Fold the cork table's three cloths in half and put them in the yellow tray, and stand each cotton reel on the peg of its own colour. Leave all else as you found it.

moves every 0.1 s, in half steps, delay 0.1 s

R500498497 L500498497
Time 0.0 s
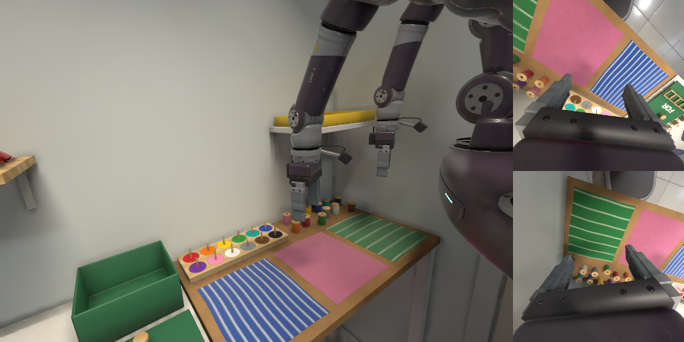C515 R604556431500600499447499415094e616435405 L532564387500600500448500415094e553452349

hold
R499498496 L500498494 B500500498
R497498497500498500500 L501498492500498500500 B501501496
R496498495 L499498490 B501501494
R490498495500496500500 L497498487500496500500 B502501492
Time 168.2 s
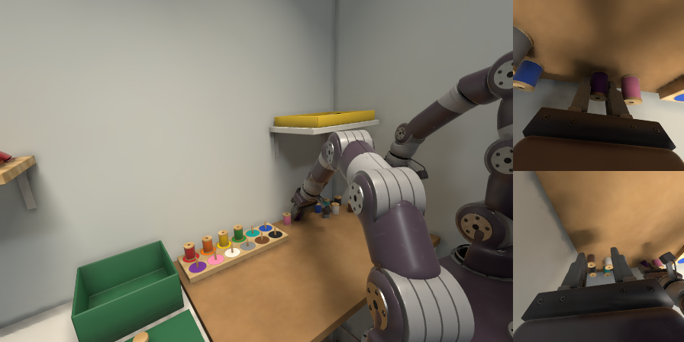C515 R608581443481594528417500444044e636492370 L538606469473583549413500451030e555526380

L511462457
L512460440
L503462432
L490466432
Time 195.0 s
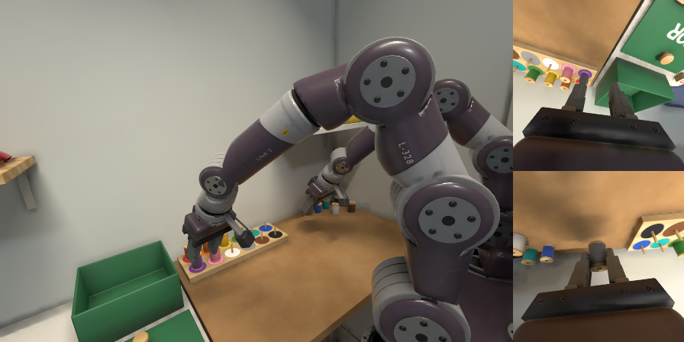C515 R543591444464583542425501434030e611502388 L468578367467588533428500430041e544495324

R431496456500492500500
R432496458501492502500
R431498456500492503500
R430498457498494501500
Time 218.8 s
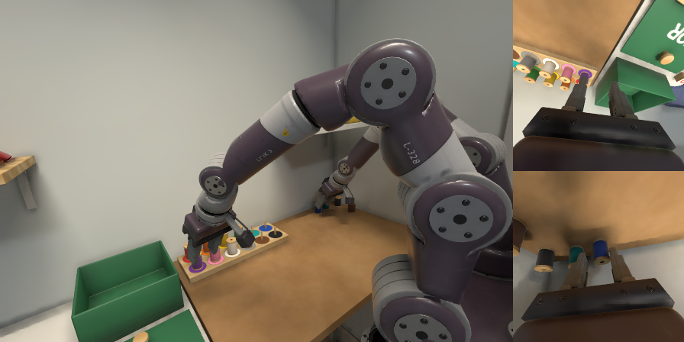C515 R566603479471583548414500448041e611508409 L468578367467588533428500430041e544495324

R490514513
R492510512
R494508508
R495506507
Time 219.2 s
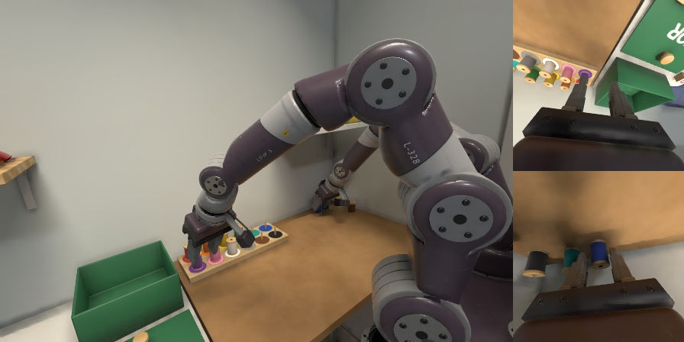C515 R564606482472583548414500448041e608511412 L468578367467588533428500430041e544495323

hold
hold
hold
hold
hold
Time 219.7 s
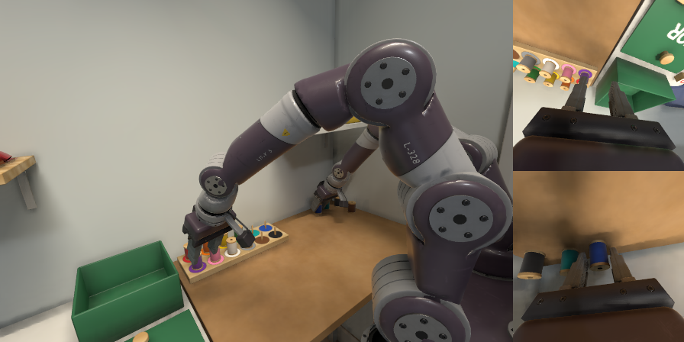C515 R563607483472583548414501448041e608512413 L468578367467588533428500430041e544495323

hold
hold
R500498497
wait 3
R502498499500500500497
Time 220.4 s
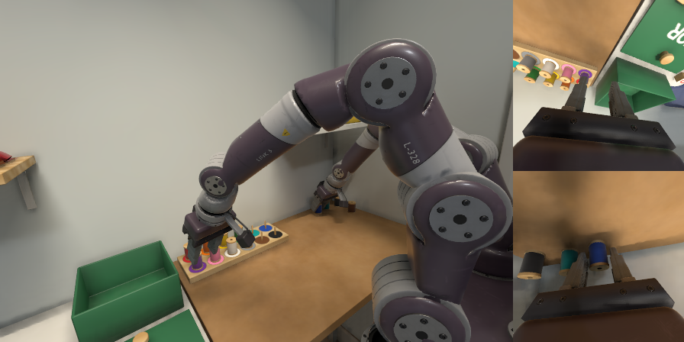C515 R563607483472583548414501448041e608512413 L468578367467588533428500430041e544495323

hold
R502498499500500500497
hold
R502498499500500500497
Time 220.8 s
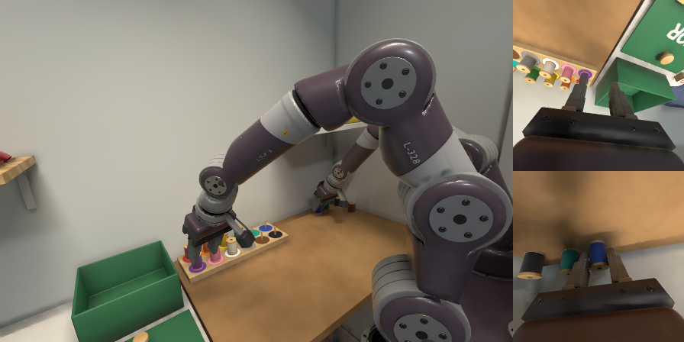C515 R563607483472583548414501448035e608512413 L468578367467588533428500430041e544495323

hold
R502498499500500500497
hold
hold
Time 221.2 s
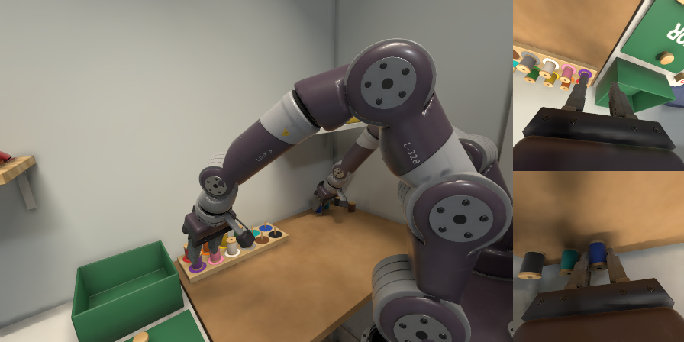C515 R563607483472583548414501448031e608512413 L468578367467588533428500430041e544495323

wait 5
R499488490
R497478479500498500500
R491474458500496500500
R484476440501496502500
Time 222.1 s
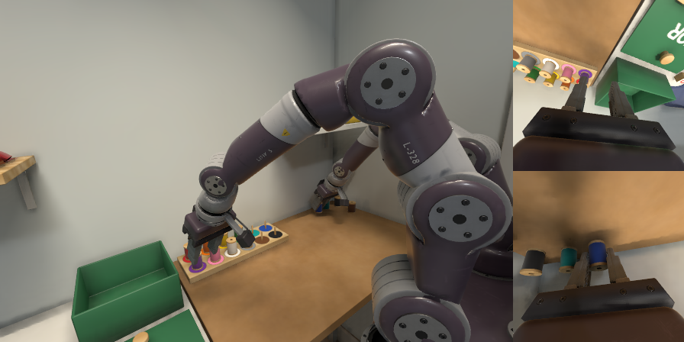C515 R563604480471583548415501447031e608510411 L468578367467588533428500430041e544495324

R479480432500496500500
R474480430500496500500
R469482432500496500500
R464484436
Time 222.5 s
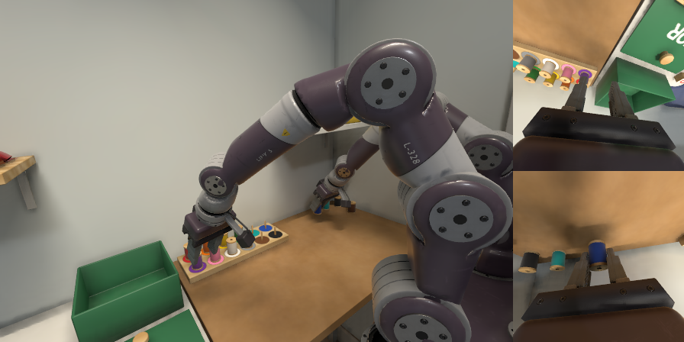C515 R558600466470583548416501445031e610507401 L468578367467588533428500430041e544495323

R455484444
R447482450
R441480453498500501500
R441480455498502501500
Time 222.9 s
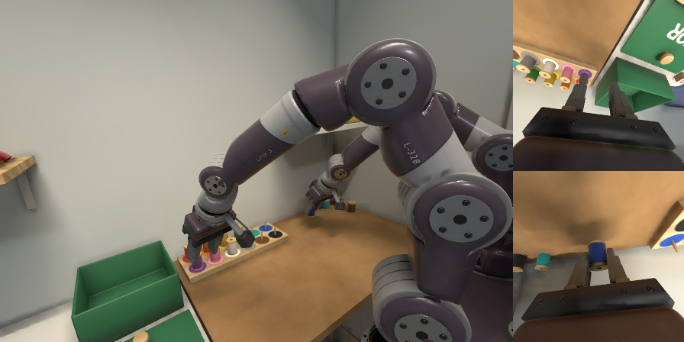C515 R548596455470583547417501445031e609507393 L468578367467588533428500430041e544495324

R441482455
R442482457498502501500
R442482460498502501500
R439484465498502501500
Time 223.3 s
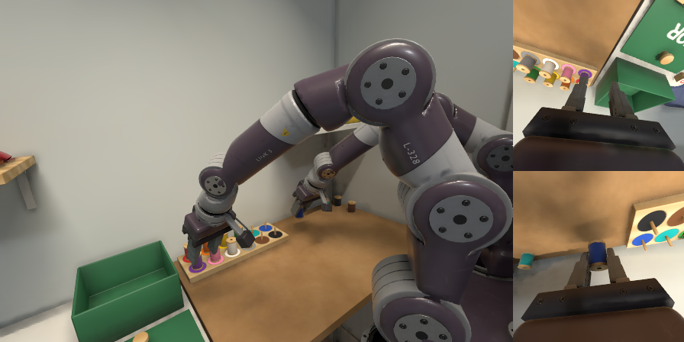C515 R535593446471583547415501447031e604508390 L468578367467588533428500430041e544495324

R434490475500504500500
R430494486500504500500
R430498494501504502500
R430500501500504503500
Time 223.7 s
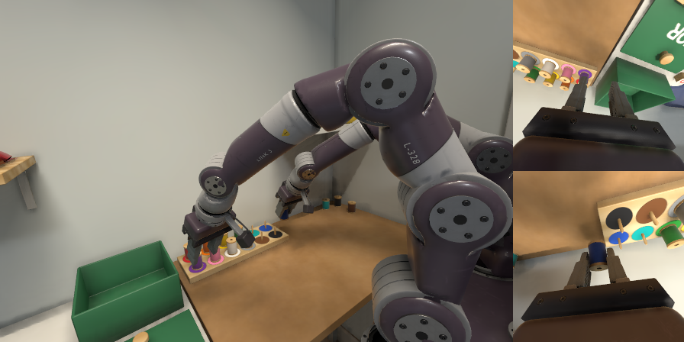C515 R520591441473583548414501449031e595511389 L468578367467588533428500430041e544495324

R440502509
R449504517501502502500
R463502521
R478502521
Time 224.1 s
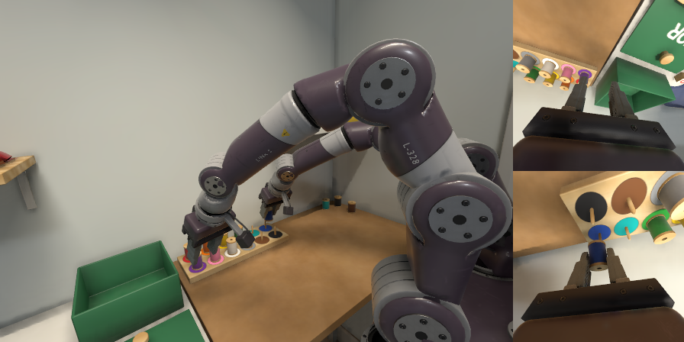C515 R508592444474583549413501452031e584519391 L468578367467588533428500430041e544495324

R492500515
hold
hold
hold
hold
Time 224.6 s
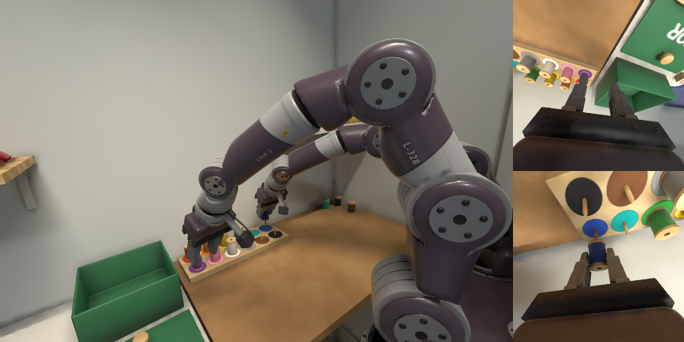C515 R505592446473583549413501451031e581522393 L468578367467588533428500430041e544495323

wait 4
R504498499
R504500499
R503502497
R503504497
R502506499
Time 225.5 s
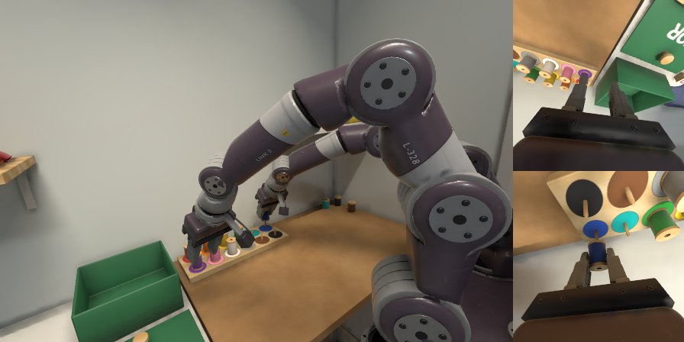C515 R506593446473583549413501451031e581522393 L468578367467588533428500430041e544495323

R503508500
R503512500
R503516500
R503518500
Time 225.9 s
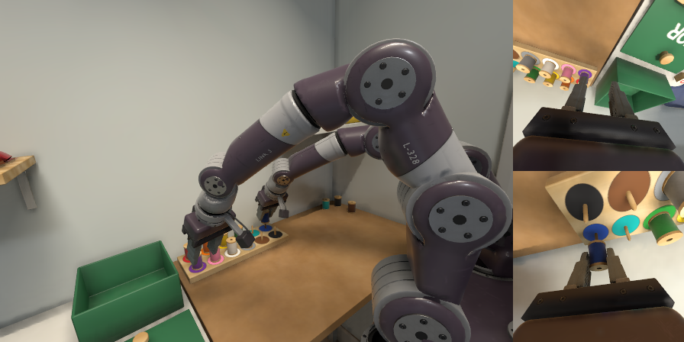C515 R506595446473583549413501451031e581522393 L468578367467588533428500430041e544495323

R503518500
R503518500
R503516500
R503512500
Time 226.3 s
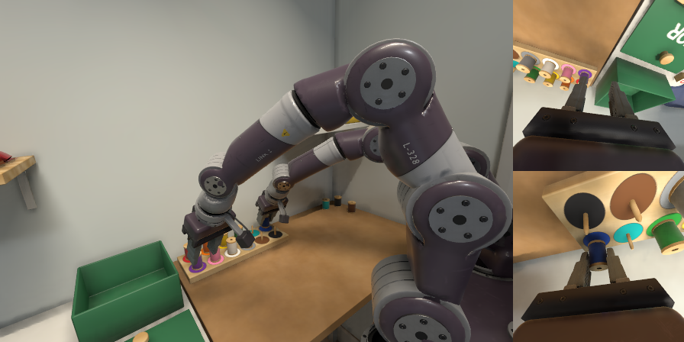C515 R506600446473583549413501451031e580524393 L468578367467588533428500430041e544495323

R503508500
hold
hold
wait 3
R503498500500500500510
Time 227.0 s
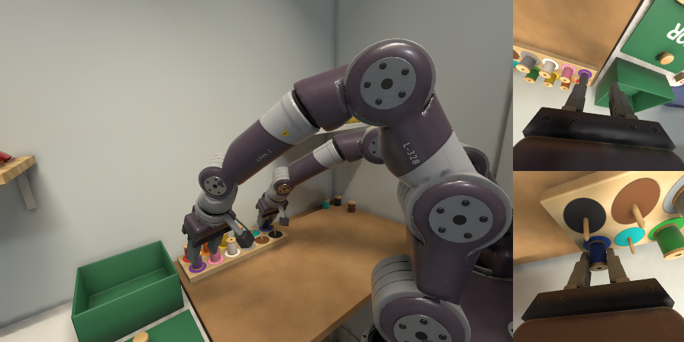C515 R506601446473583549413501451031e580525393 L468578367467588533428500430041e544495323

hold
hold
hold
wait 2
R508482488
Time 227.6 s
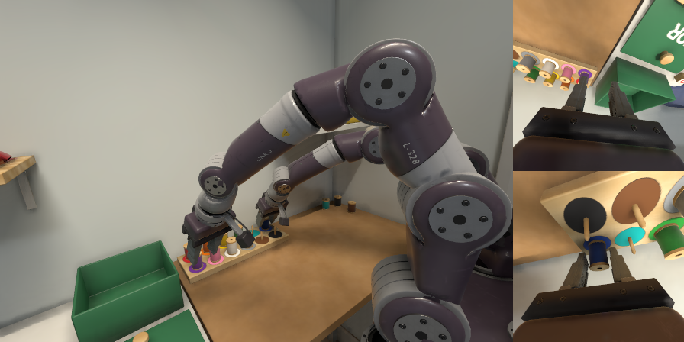C515 R506601446473583549413501451041e580525393 L468578367467588533428500430041e544495323

R516466476
R529454470
R542454472
R559470486499498498500
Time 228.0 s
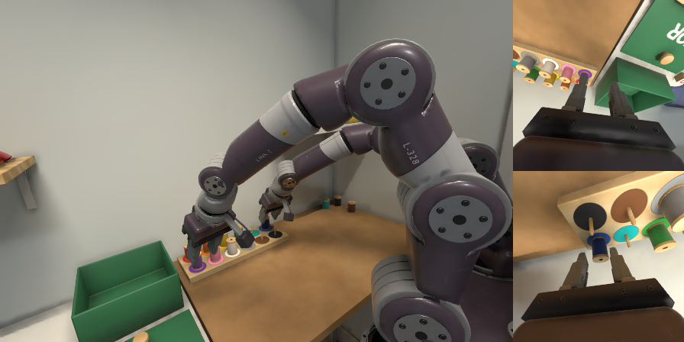C515 R510594441473583549413500451041e583520391 L468578367467588533428500430041e544495323

R574488503499496498500
R584498515
R586500521500498500500
R586504527
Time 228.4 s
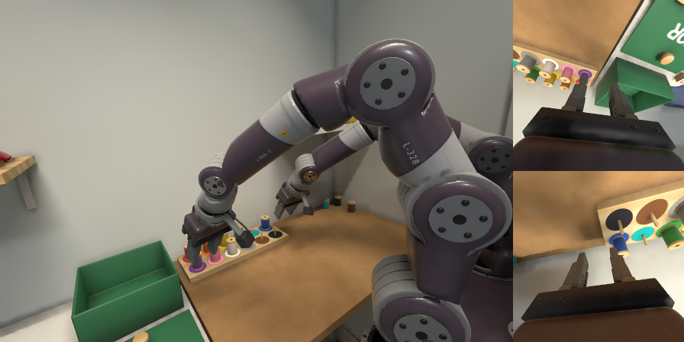C515 R525592442472583548414500449041e595512389 L468578367467588533428500430041e544495324

R582506535
R579506543499502498500
R577508547499504498500
R574508550
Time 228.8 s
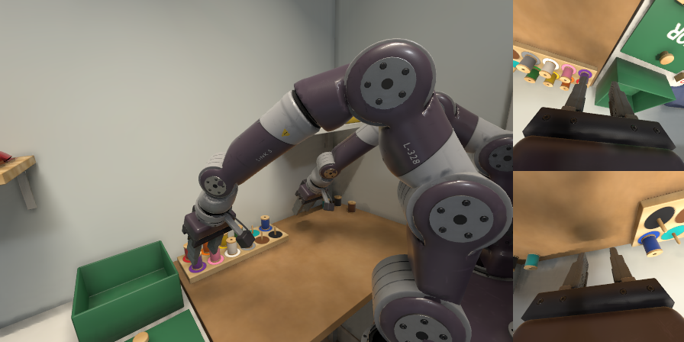C515 R541593450471583548414500449041e605508390 L468578367467588534428500430041e544495324

R574508550502504499500
R574506550502504499500
R574506550502504499500
R572506551500504500500
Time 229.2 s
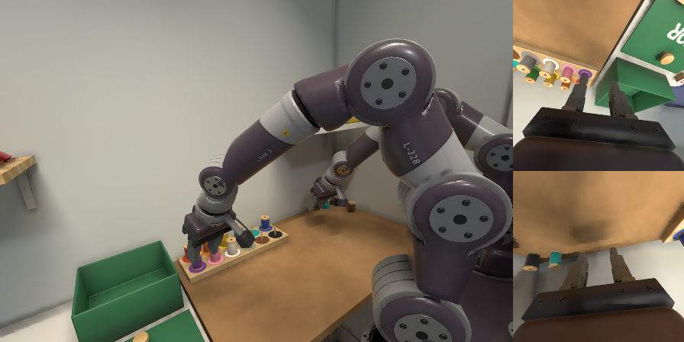C515 R556595461473583549413500451041e611506393 L468578367467588534428500430041e544495324

R572506551500506500500e516488528 Le500502500
R571508553
R565508555502504499500
R552508558502506499500
